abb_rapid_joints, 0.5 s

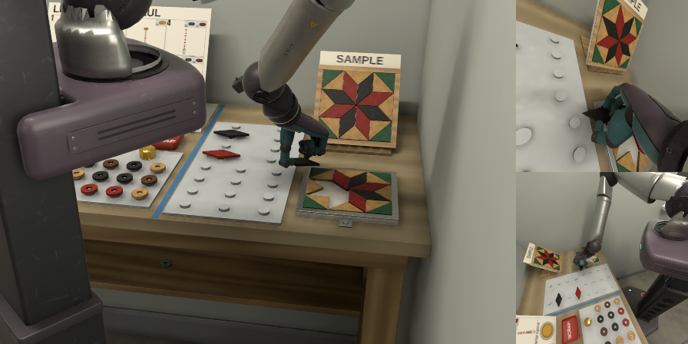R joints 26 82 39 112 26 -51 -55, 494 85 27, 0 0 -100, 100 0 0, 17, tips 17 24 107, 17 68 107, 6 44 68, -10 42 60, -21 40 55. Torso joints 895. Base. Camera -315 -735 608, 57 68 -46, 76 -65 0
MoveAbsJ [26.2,81.5,38.5,111.6,25.5,-50.6,-54.8], vmax, fine, tool0;
g_MoveTo 16.6;
Set_thumb [17.3,24.4,106.6];
Set_index [17.1,68.4,107.4];
Set_middle [6.4,43.6,67.7];
Set_ring [-9.7,41.5,60.3];
Set_little [-21.5,40.5,54.8];
Set_torso [895.2];
Set_base [0.0,0.0,0.0];

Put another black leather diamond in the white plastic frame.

MoveAbsJ [34.5,80.3,35.8,111.3,23.2,-47.7,-53.3], vmax, fine, tool0;
g_MoveTo 13.8;
Set_thumb [17.0,25.3,105.9];
Set_index [17.3,65.6,106.4];
Set_middle [6.4,43.6,68.4];
Set_ring [-9.7,41.7,60.0];
Set_little [-21.2,40.5,54.8];
Set_base [-0.1,0.0,0.0];
